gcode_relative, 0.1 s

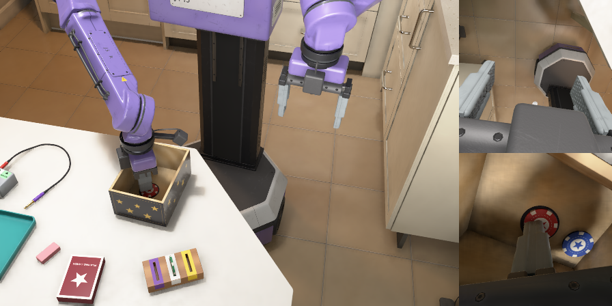R 567 7 22, 0 0 -100, 79 62 0, 0. L 484 333 252, 0 0 -100, 0 -100 0, 94. Camera 1180 388 828, -67 -20 -71, -30 95 2

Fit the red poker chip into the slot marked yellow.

T1 G91 G1 X-0.2 Y1.0 Z0.4 A0.3 B-0.3 C0.0 S40.0
T2 G91 G1 X-0.1 Y0.1 Z0.0
